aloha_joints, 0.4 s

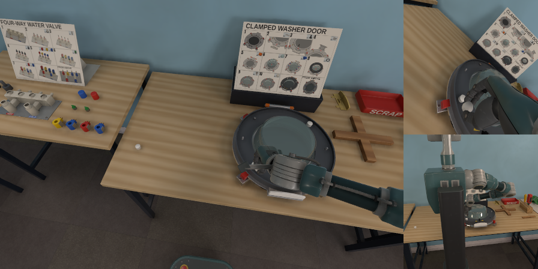R joints 49 58 -88 118 15 -60 78, 455 -154 963, 0 0 -100, 100 6 0, 15, tips 14 30 124, 24 59 126, 6 60 125, -10 42 56, -22 42 51. Torso joints 897. Base. Camera 124 4 1607, 56 8 -82, 13 -99 0
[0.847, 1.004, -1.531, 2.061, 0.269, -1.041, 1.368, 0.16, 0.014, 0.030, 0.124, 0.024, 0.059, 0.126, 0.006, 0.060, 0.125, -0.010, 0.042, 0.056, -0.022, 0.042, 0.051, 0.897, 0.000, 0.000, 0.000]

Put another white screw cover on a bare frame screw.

[0.805, 1.163, -1.450, 1.984, 0.312, -1.061, 1.583, 0.01, 0.016, 0.043, 0.121, 0.022, 0.050, 0.123, 0.006, 0.056, 0.123, -0.010, 0.041, 0.057, -0.021, 0.041, 0.051, 0.897, 0.000, 0.000, 0.000]
